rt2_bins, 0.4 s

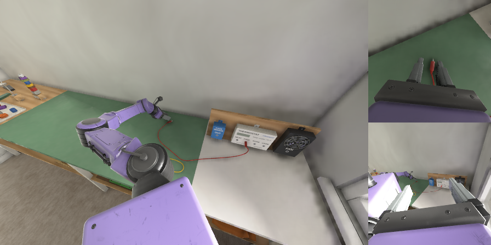R 313 -218 478, 25 97 -7, 97 -25 7, 94. L 249 754 53, 66 10 -74, 15 -99 0, 33. Base. Head 66 44. Camera 83 75 656, 29 66 -69, 91 -40 0

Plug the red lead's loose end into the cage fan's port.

0 128 128 128 128 128 128 0 130 124 121 126 129 126 187 128 128 128 128 128
